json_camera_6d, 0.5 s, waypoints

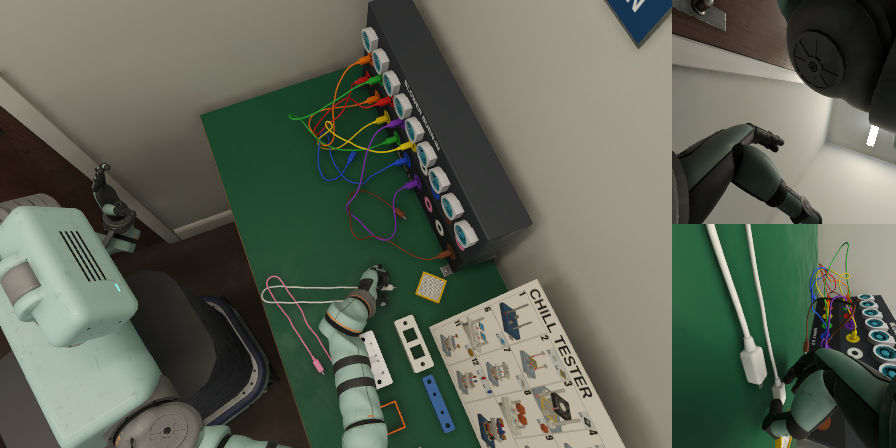R 116 143 1078, 64 24 73, 0 -95 31, 14, tips 14 20 91, 14 58 92, 5 36 62. L -431 -62 941, 68 -10 -73, 45 84 30, 81, tips 13 10 103, 18 -89 104, 3 -90 105. Base. Camera 1875, 0 -31 -95
{"right": {"position": [0.116, 0.143, 1.078], "rotation": [-0.766, 0.200, 0.611, 0.000, -0.951, 0.310], "gripper": 0.014, "thumb": [0.014, 0.020, 0.091], "index": [0.014, 0.058, 0.092], "middle": [0.005, 0.036, 0.062]}, "left": {"position": [-0.431, -0.062, 0.941], "rotation": [-0.578, 0.533, -0.618, 0.450, 0.840, 0.303], "gripper": 0.081, "thumb": [0.013, 0.010, 0.103], "index": [0.018, -0.089, 0.104], "middle": [0.003, -0.090, 0.105]}, "base": [0.000, 0.000, 0.000]}

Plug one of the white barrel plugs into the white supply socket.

{"right": {"position": [0.116, 0.145, 1.082], "rotation": [-0.766, 0.200, 0.611, 0.000, -0.951, 0.311], "gripper": 0.007, "thumb": [0.014, 0.025, 0.091], "index": [0.014, 0.053, 0.092], "middle": [0.005, 0.036, 0.062]}, "left": {"position": [-0.432, -0.063, 0.941], "rotation": [-0.578, 0.533, -0.619, 0.450, 0.840, 0.303], "gripper": 0.081, "thumb": [0.013, 0.010, 0.103], "index": [0.018, -0.089, 0.104], "middle": [0.003, -0.090, 0.105]}, "base": [0.000, 0.000, 0.000]}
